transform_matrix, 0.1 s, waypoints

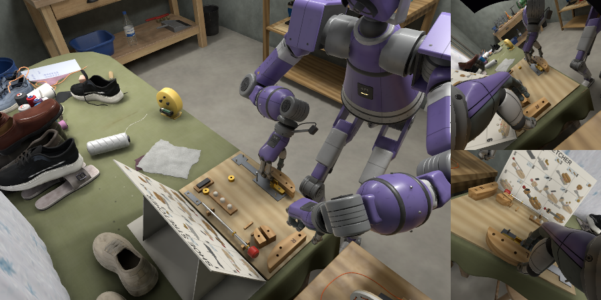R 384 -113 779, 1 5 -100, 98 -18 0, 28, tips 15 25 124, 24 68 126, 6 68 125, -10 43 56. L 565 117 871, 0 0 -100, 27 96 0, 48, tips 15 -15 124, 24 -78 126, 6 -78 125, -10 -40 66. Base. Camera 1008 325 1595, -50 -53 -68, -67 74 -8
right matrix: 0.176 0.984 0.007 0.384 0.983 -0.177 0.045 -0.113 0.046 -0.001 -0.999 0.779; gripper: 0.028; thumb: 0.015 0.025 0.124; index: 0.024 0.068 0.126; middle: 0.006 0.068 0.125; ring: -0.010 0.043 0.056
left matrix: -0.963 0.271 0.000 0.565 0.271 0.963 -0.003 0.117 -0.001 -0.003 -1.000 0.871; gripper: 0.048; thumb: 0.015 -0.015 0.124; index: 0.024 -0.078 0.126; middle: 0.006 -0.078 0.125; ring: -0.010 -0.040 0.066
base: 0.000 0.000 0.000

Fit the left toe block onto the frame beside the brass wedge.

right matrix: 0.177 0.984 0.003 0.384 0.983 -0.177 0.038 -0.113 0.038 -0.003 -0.999 0.778; gripper: 0.014; thumb: 0.018 0.052 0.115; index: 0.022 0.053 0.121; middle: 0.006 0.055 0.120
left matrix: -0.964 0.267 0.000 0.563 0.267 0.964 0.000 0.102 0.000 0.000 -1.000 0.853; ring: -0.010 -0.040 0.067
